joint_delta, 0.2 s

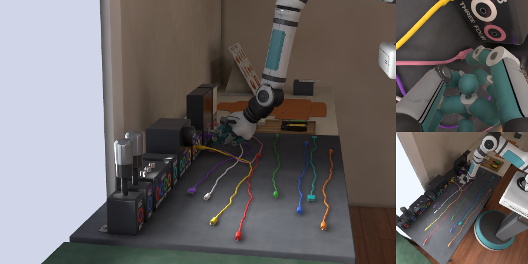R joints -7 63 106 38 -35 63, 663 -12 32, 64 -27 -72, -17 -96 22, 22, tips 0 15 123, 21 -7 147, 13 18 147, 16 -12 101, 22 8 79. Torso joints 813. Base. Camera 359 1984 519, 19 -96 -21, -98 -19 0

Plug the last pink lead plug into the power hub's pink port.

R495493477601526444510t500513478i500500500m500500500r496495492l498498515
